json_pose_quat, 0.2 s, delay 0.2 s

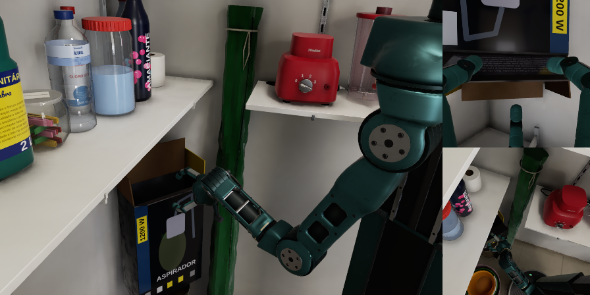R 175 -568 898, 22 -85 -47, 90 -1 44, 90, tips 0 -56 153, 45 26 153, -44 26 153. Camera 628 292 1502, -51 -75 -42, -84 54 5
{"arm": {"position": [0.175, -0.568, 0.898], "rotation": [0.474, 0.682, 0.521, -0.199], "gripper": 0.090, "thumb": [0.000, -0.056, 0.153], "index": [0.045, 0.026, 0.153], "middle": [-0.044, 0.026, 0.153]}}

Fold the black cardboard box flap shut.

{"arm": {"position": [0.178, -0.600, 0.920], "gripper": 0.092, "thumb": [0.000, -0.054, 0.153], "index": [0.047, 0.027, 0.152], "middle": [-0.047, 0.027, 0.152]}}
